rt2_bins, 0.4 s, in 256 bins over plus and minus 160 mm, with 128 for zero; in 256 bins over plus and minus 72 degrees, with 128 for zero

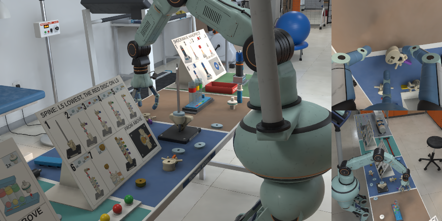R 544 -169 57, -1 1 -100, -78 63 1, 74, tips 0 -45 147, 39 23 146, -39 23 147. Base. Camera -329 1204 590, 46 -83 -32, -88 -47 -5

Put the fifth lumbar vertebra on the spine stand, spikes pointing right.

0 128 130 124 127 128 133 121 128 128 128 128 128 128 128 128 128 128 128 128
